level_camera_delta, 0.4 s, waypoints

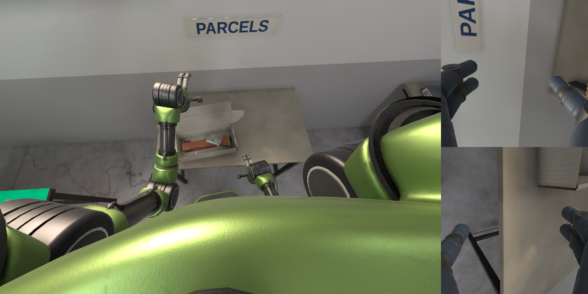R 154 921 232, -13 82 56, -18 -57 80, 111, tips 0 -65 146, 12 63 147, -12 64 147. L -144 569 500, 8 43 90, -2 90 -43, 87, tips 0 52 146, 12 -52 147, -12 -52 147. Base. Head -12 69. Camera 1814, 0 93 36, 100 0 0

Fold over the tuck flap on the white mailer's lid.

R412501552500467500478t500518501i500486501m500486501 L511595462476505505501t500500500i500500500m500500500
